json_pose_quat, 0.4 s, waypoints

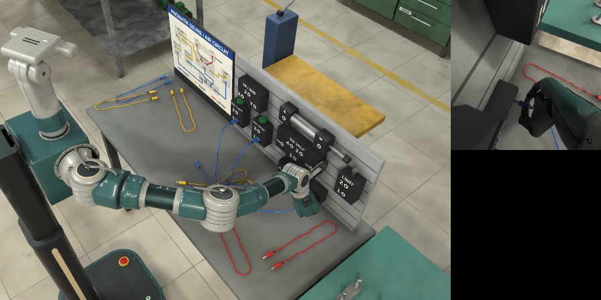R 677 -411 50, 36 46 -81, -1 -87 -50, 0, tips 18 35 106, 19 56 108, 7 45 63, -10 43 56, -21 42 51. Base. Camera -75 -921 1277, 41 53 -74, 79 -61 0
{"arm": {"position": [0.677, -0.411, 0.050], "rotation": [0.252, -0.950, 0.051, -0.177], "gripper": 0.000, "thumb": [0.018, 0.035, 0.106], "index": [0.019, 0.056, 0.108], "middle": [0.007, 0.045, 0.063], "ring": [-0.010, 0.043, 0.056], "little": [-0.021, 0.042, 0.051]}, "base": [0.000, 0.000, 0.000]}

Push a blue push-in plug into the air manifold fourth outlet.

{"arm": {"position": [0.679, -0.411, 0.051], "rotation": [0.251, -0.950, 0.051, -0.178], "thumb": [0.020, 0.053, 0.096], "index": [0.023, 0.038, 0.094], "ring": [-0.011, 0.043, 0.056], "little": [-0.022, 0.042, 0.051]}}
